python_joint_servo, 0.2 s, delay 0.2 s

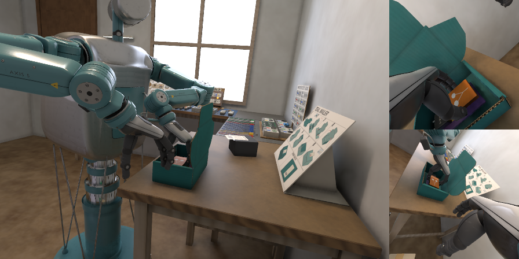R joints 87 88 -88 120 107 -46 -36, 412 -313 933, 3 5 -100, 53 84 6, 83, tips 15 -2 125, 21 96 125, 4 97 126. L joints 82 1 -100 110 37 -102 113, 390 -61 859, 0 0 -100, -100 -6 0, 46, tips 15 -13 124, 21 -75 126, 4 -75 125. Torso joints 274. Base. Camera 668 -740 1152, -31 92 -23, 94 34 8
right.servo_j([1.512, 1.532, -1.531, 2.090, 1.865, -0.810, -0.624])
right.gripper.move(0.083)
right.move_thumb(0.015, -0.002, 0.125)
right.move_index(0.021, 0.096, 0.125)
right.move_middle(0.004, 0.097, 0.126)
left.servo_j([1.438, 0.010, -1.751, 1.926, 0.648, -1.779, 1.970])
left.gripper.move(0.046)
left.move_thumb(0.015, -0.013, 0.124)
left.move_index(0.021, -0.075, 0.126)
left.move_middle(0.004, -0.075, 0.125)
torso.move(0.274)
base.move(0.000, 0.000, 0.000)

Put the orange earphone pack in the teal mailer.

right.servo_j([1.511, 1.531, -1.532, 2.089, 1.864, -0.809, -0.624])
right.gripper.move(0.084)
right.move_thumb(0.015, -0.003, 0.124)
left.servo_j([1.402, 0.009, -1.814, 1.877, 0.594, -1.716, 1.987])
left.gripper.move(0.032)
left.move_thumb(0.015, -0.030, 0.121)
left.move_index(0.020, -0.064, 0.124)
left.move_middle(0.004, -0.069, 0.124)
